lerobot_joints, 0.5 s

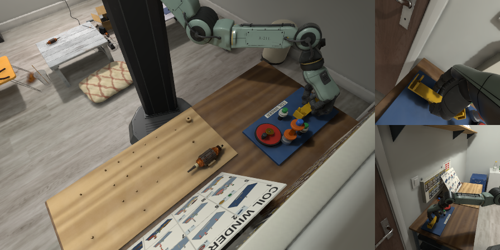R joints -55 37 63 -21 -70 35, 543 570 48, 0 0 -100, 93 37 0, 27, tips 19 31 149, 30 76 151, 8 77 150, -13 51 67. Torso joints 697. Base. Camera 902 35 673, -54 9 -84, 23 97 -5
{"j1.pos": -55.0, "j2.pos": 37.2, "j3.pos": 63.4, "j4.pos": -20.9, "j5.pos": -69.6, "j6.pos": 35.2, "grip.pos": 23, "thumb_x.pos": 18.9, "thumb_y.pos": 31.1, "thumb_z.pos": 148.9, "index_x.pos": 30.3, "index_y.pos": 76.1, "index_z.pos": 150.5, "middle_x.pos": 7.9, "middle_y.pos": 77.3, "middle_z.pos": 149.8, "ring_x.pos": -13.4, "ring_y.pos": 51.4, "ring_z.pos": 67.1, "t1.pos": 697.2, "forward.pos": 0.0, "left.pos": 0.0, "turn_left.pos": 0.0}

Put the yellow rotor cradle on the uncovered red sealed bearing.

{"j1.pos": -55.0, "j2.pos": 37.2, "j3.pos": 63.5, "j4.pos": -20.9, "j5.pos": -69.7, "j6.pos": 35.2, "grip.pos": 33, "thumb_x.pos": 19.1, "thumb_y.pos": 24.3, "thumb_z.pos": 149.1, "index_x.pos": 30.6, "index_y.pos": 83.5, "index_z.pos": 150.6, "middle_x.pos": 8.0, "middle_y.pos": 83.7, "middle_z.pos": 150.0, "ring_x.pos": -13.4, "ring_y.pos": 50.9, "ring_z.pos": 69.0, "t1.pos": 697.2, "forward.pos": 0.1, "left.pos": 0.0, "turn_left.pos": 0.0}
